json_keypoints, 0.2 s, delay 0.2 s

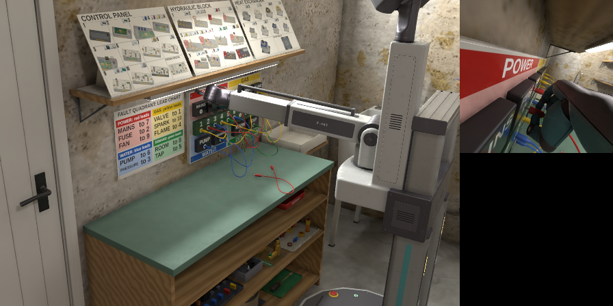R 844 -100 316, 38 -35 -86, -10 -93 34, 0, tips 18 36 104, 19 59 104, 7 33 77, -8 30 70, -17 31 62. Base. Camera -420 1893 1027, 48 -80 -37, -85 -52 2
{"arm": {"points": [798.9, -57.6, 418.9, 844.9, -90.7, 312.6, 843.0, -109.3, 319.5], "thumb": [17.8, 35.8, 104.0], "index": [19.0, 58.6, 104.0], "middle": [6.8, 33.4, 77.3], "ring": [-8.2, 29.6, 70.2], "little": [-17.5, 30.9, 62.3]}, "base": [0.0, 0.0, 0.000]}

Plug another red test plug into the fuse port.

{"arm": {"points": [811.1, -58.5, 418.9, 857.2, -91.4, 312.6, 855.2, -110.4, 319.5], "thumb": [19.5, 49.1, 95.7], "index": [21.8, 43.9, 94.4], "middle": [6.9, 32.7, 70.8], "ring": [-8.1, 29.5, 63.9], "little": [-16.2, 30.7, 58.3]}}
